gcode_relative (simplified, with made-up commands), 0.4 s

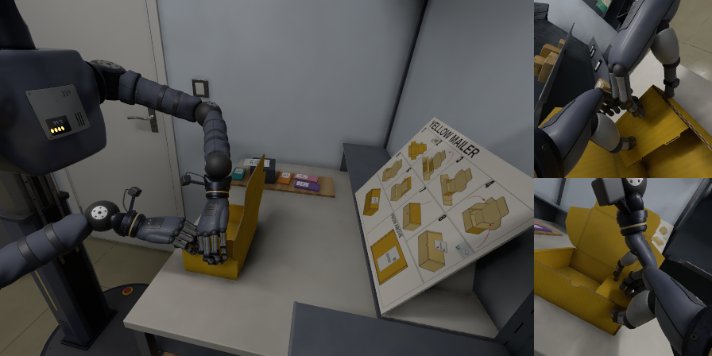R 460 -47 80, 46 27 -84, 87 7 50, 41, tips 16 18 125, 21 76 125, 4 73 125, -12 72 122, -27 72 109. L 535 -54 81, 24 0 -97, 4 100 1, 57, tips 14 -11 124, 21 -82 125, 4 -82 125, -12 -83 121, -27 -85 110. Base. Camera 746 -518 564, -16 87 -47, 98 21 4

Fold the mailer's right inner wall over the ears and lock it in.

T1 G91 G1 X0.0 Y0.0 Z0.0 A0.0 B0.0 C0.0 S39.5
T2 G91 G1 X-0.8 Y-1.2 Z-19.2 A-0.3 B0.1 C-0.8 S54.8
